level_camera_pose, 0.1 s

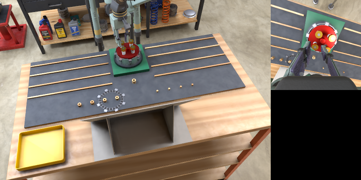R -86 749 891, 0 100 0, 89 0 45, 31. Base. Camera 926, -2 79 61, 100 3 0
R479687473500600500589500545031 B500500500

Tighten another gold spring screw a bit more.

R479687472500600500561500579031
